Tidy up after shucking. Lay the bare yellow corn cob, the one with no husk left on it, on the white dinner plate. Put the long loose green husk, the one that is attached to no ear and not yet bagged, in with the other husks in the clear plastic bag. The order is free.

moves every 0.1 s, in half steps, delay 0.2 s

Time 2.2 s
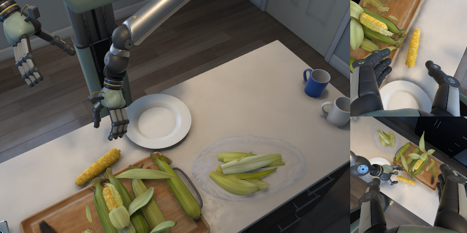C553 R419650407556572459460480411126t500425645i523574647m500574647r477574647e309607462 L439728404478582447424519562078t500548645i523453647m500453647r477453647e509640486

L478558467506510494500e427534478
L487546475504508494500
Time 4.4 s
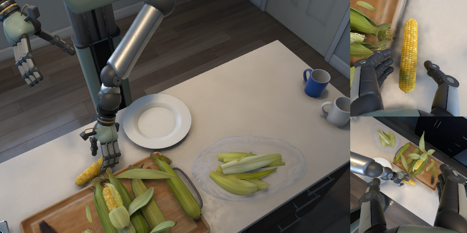C553 R419650407556572459460480411126t500425645i523574647m500574647r477574647e309607462 L432757394478587455432519571066t500544645i523460647m500460647r477460647e486654480

L497506497t500495500i500505500m500505500r500505500
L501500502t500495500i500505500m500505500r500505500
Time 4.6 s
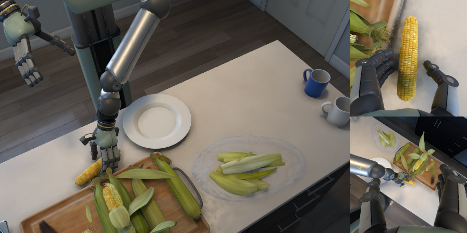C553 R419650407556572459460480411126t500425645i523574647m500574647r477574647e309607462 L432759393478587456433519572063t500542645i523462647m500462647r477462647e483656480

Lt500495500i500505500m500505500r500505500
Lt500495500i500505500m500505500r500505500
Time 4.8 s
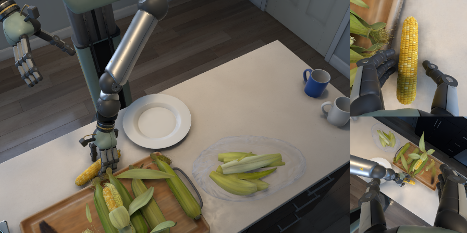C553 R419650407556572459460480411126t500425645i523574647m500574647r477574647e309607462 L431759393478587456433519572058t500539645i523464647m500464647r477464647e482657480

Lt500495500i500505500m500505500r500505500
Lt500495500i500505500m500505500r500505500
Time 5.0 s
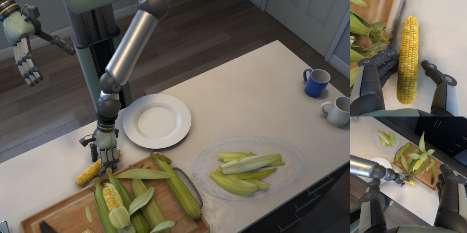C553 R419650407556572459460480411126t500425645i523574647m500574647r477574647e309607462 L432759393478587455433519572051t500536645i523468647m500468647r477468647e482657480

Lt500495500i500505500m500505500r500505500
Lt500495500i500505500m500505500r500505500
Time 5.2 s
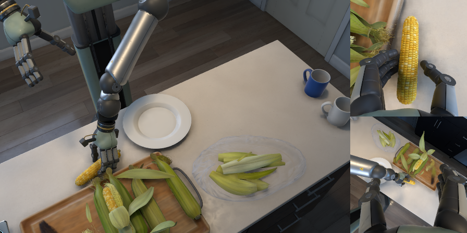C553 R419650407556572459460480411126t500425645i523574647m500574647r477574647e309607462 L432759393478587455433519571047t500534645i523470647m500470647r477470647e482657480

Lt500495500i500505500m500505500r500505500
Lt500494500i500505500m500500499r500505500
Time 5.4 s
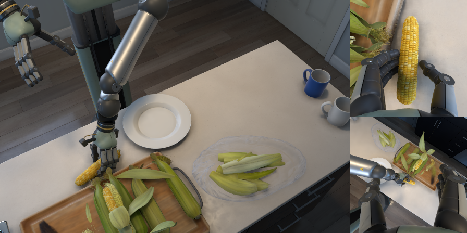C553 R419650407556572459460480411126t500425645i523574647m500574647r477574647e309607462 L432759393478587455433520571042t500531645i523473647m500472647r477473647e482657480

Lt500494500i500506500m500499500r500505500
Lt500499500i500501500r500505500
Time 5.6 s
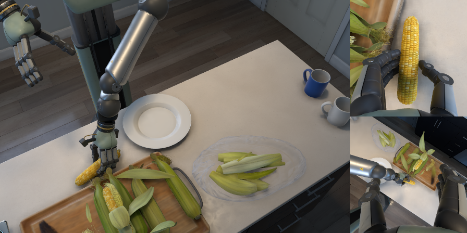C553 R419650407556572459460480411126t500425645i523574647m500574647r477574647e309607462 L432759393478587455433520571039t500530645i523475647m500473647r477475647e482657480

Lt500494498i500503499m500503499r500503499
Lt500485495i500508497m500508498r500507497
Lt500477492i500513496m500513497r500511496
Lt500475491i500514496m500513497r500513496
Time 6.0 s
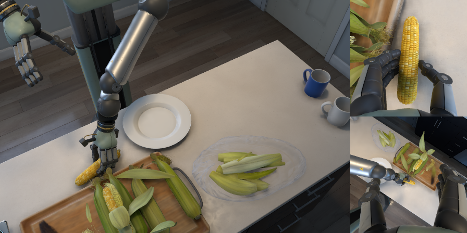C553 R419650407556572459460480411126t500425645i523574647m500574647r477574647e309607462 L432759393478587455433519571037t500528645i523476647m500473646r477477647e482657480

Lt500476491
hold
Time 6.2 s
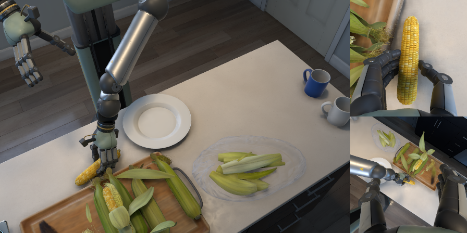C553 R419650407556572459460480411126t500425645i523574647m500574647r477574647e309607462 L431759393478587455433520571036t500527645i523476647m500474646r477477646e482657480

Li500514496
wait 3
L501496504
hold
hold
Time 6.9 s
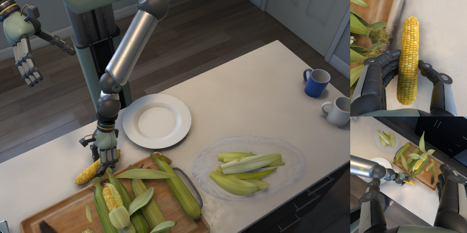C553 R419650407556572459460480411126t500425645i523574647m500574647r477574647e309607462 L432759393478587455433520571036t500527645i523476647m500474646r477477646e482657480

L501482504
L501466504
L504450505500496500500
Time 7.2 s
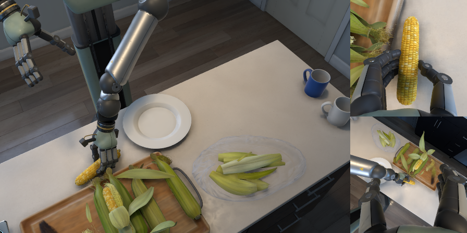C553 R419650407556572459460480411126t500425645i523574647m500574647r477574647e309607462 L431758393478587455433519572036t500527645i523476647m500474646r477477646e483656480

L506436511500492500500
L518424521500488500500
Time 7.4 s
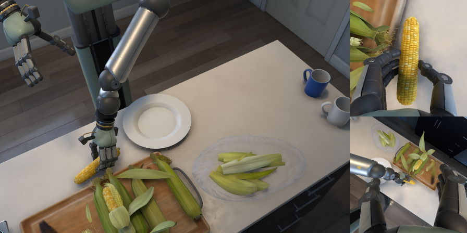C553 R419650407556572459460480410126t500425645i523574647m500574647r477574647e309607462 L432751393479587455431520570036t500527645i523476647m500474646r477477646e484652480

L536424537500486500500
L554444554500484500500
